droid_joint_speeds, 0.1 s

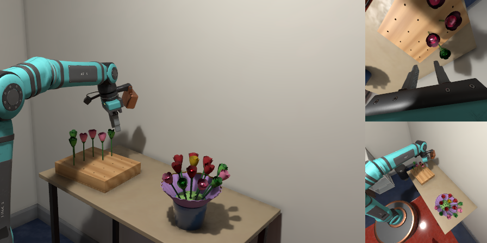R joints -4 4 96 -8 71 46, 732 12 203, 17 -13 -98, 65 76 1, 39. Base. Camera -539 -761 735, 88 34 -32, 38 -93 6

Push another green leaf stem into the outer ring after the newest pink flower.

[-0.07, 0.12, -0.15, 0.05, 0.07, -0.02, 0.64, 0.000, 0.000, 0.00]
